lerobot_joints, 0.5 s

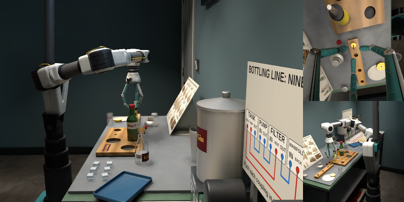R joints 112 32 -97 100 -76 90 109, 485 -43 134, -1 -1 -100, -74 67 0, 38, tips 0 -25 199, 22 13 199, -22 12 200. Torso joints 290. Base. Camera 616 -1605 481, -2 98 -19, 100 2 -2
{"j1.pos": 111.8, "j2.pos": 31.9, "j3.pos": -97.2, "j4.pos": 99.8, "j5.pos": -75.8, "j6.pos": 90.0, "j7.pos": 109.4, "grip.pos": 22, "thumb_x.pos": 0.0, "thumb_y.pos": -25.3, "thumb_z.pos": 199.3, "index_x.pos": 22.0, "index_y.pos": 12.8, "index_z.pos": 199.4, "middle_x.pos": -21.6, "middle_y.pos": 12.3, "middle_z.pos": 199.7, "t1.pos": 289.8, "forward.pos": 0.0, "left.pos": 0.0, "turn_left.pos": 0.0}

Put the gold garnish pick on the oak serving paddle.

{"j1.pos": 110.3, "j2.pos": 32.2, "j3.pos": -99.1, "j4.pos": 100.9, "j5.pos": -77.5, "j6.pos": 87.3, "j7.pos": 109.7, "grip.pos": 16, "thumb_x.pos": 0.0, "thumb_y.pos": -20.3, "thumb_z.pos": 199.3, "index_x.pos": 17.9, "index_y.pos": 10.8, "index_z.pos": 199.4, "middle_x.pos": -18.1, "middle_y.pos": 10.3, "middle_z.pos": 199.7, "t1.pos": 288.8, "forward.pos": 0.0, "left.pos": 0.1, "turn_left.pos": 0.0}
